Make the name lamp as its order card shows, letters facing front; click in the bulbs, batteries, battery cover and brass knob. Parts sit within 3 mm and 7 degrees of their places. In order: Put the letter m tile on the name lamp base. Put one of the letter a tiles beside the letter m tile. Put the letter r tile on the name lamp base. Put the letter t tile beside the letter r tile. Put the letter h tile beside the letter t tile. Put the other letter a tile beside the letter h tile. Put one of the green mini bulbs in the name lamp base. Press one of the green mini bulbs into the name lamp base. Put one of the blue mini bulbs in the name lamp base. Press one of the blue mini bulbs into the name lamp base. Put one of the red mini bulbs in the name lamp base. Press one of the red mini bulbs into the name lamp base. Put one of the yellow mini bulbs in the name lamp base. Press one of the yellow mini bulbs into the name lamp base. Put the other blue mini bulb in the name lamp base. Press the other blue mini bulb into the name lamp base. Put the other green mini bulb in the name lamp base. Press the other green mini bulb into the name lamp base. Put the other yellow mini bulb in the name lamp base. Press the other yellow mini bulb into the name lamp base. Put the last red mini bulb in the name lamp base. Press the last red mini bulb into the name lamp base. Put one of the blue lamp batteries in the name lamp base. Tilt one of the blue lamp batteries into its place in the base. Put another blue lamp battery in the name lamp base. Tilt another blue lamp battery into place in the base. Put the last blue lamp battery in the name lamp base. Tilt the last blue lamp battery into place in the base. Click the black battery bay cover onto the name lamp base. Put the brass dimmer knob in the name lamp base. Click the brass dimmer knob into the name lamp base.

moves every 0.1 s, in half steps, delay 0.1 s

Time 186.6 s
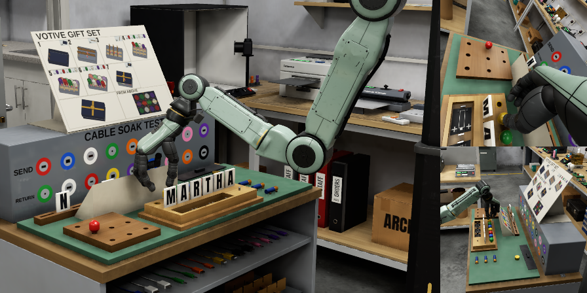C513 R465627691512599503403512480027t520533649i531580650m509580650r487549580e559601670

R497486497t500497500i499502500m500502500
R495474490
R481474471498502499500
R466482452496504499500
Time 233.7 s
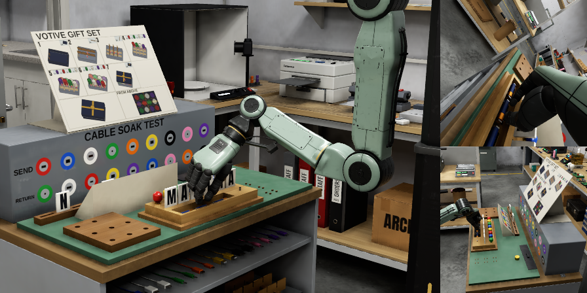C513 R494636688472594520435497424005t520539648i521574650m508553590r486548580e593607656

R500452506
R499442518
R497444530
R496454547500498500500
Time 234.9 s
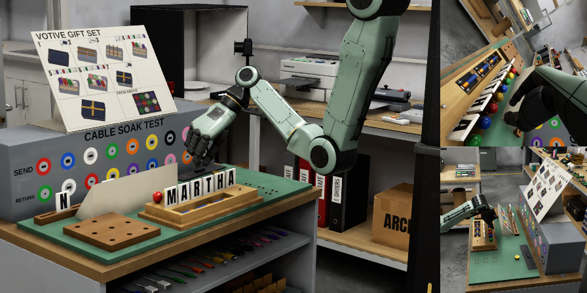C513 R491622722471593521436497423005t520539648i521574650m508553590r486548580e574604678

hold
hold
hold
hold
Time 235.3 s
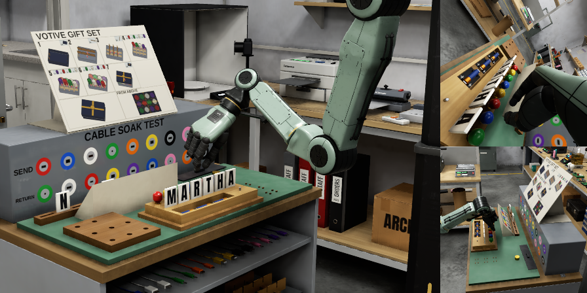C513 R491624724471593521436498424005t520539648i521574650m508553590r486548580e574603678

Rt499495502i499507502
Rt499480504i498521503
Rt500467502i498532501
Rt501458497i499540496
Rt501469496i501529496
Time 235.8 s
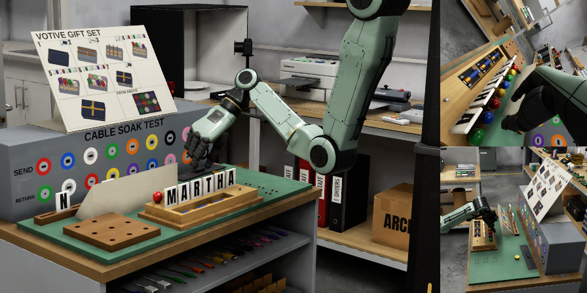C513 R491624724471593522435498424026t519526652i519589653m508553590r486548580e574603678

Ri501517497
Rt500493498
hold
hold
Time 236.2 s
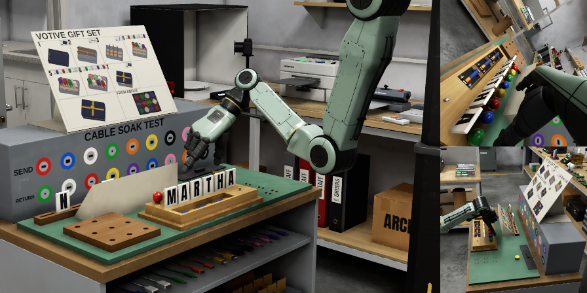C513 R491624724471593522435498424080t520488648i520624649m508553590r486548580e574603678

hold
hold
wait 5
R498502520t500509502i500496501
R497506545t500512502i500493501
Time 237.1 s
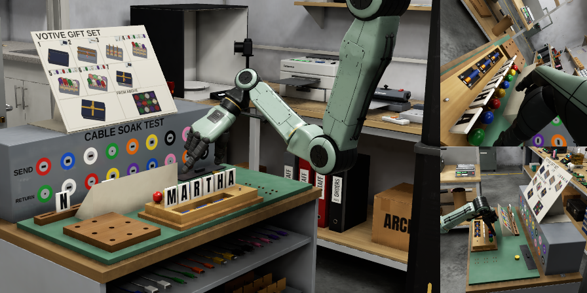C513 R491624724471593522436498424081t520487647i520623649m508553590r486548580e574603678

R494510567502498501500t500514501i500491500
R494512584t500511500i500494499
R492512596t500509499i500496498
R493514598502500501500t500508499i500495499
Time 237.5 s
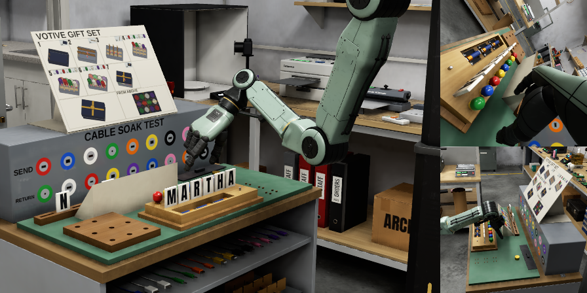C513 R490626740471593522436498423058t520504649i520610650m508553590r486548580e570600687

R494514596t500508495i500493500
R494516596504500501500t500510488i499490495
R493516598t501510484i500490490
R492518596504498501500t501505489i502490485
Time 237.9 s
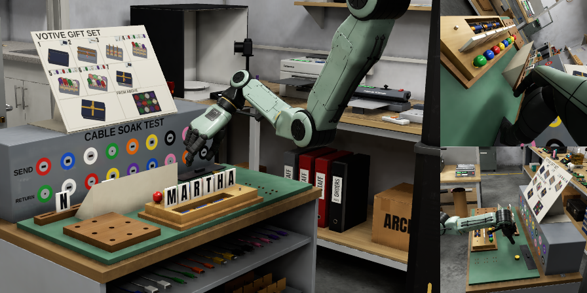C513 R489630762470593522437498423040t520517640i520599647m508553590r486548580e565593702

R493518586t501503493i501496492
R493518577504500499500i501497492
R496520568i500499496
R496522555
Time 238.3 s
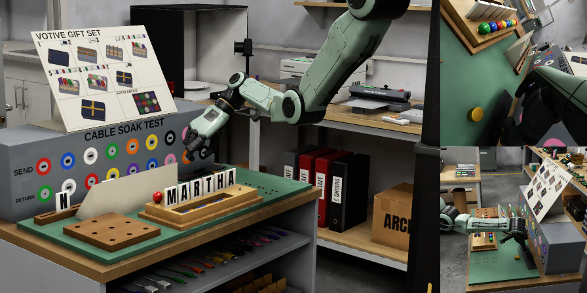C513 R487634781470592524438499422031t522522631i521591633m508553590r486548580e560581717

R497524545
R498524529
R499524510502500501500
R499516502
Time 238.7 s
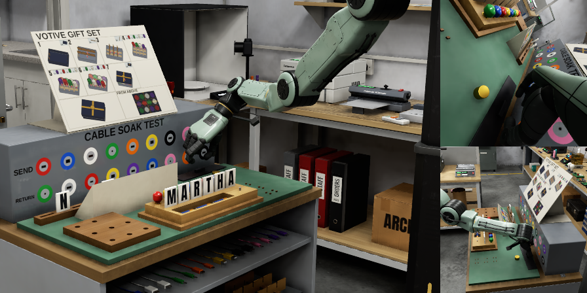C513 R487640790470592524438500422031t521522630i521591632m508553590r486548580e557570727

hold
hold
hold
R498514499
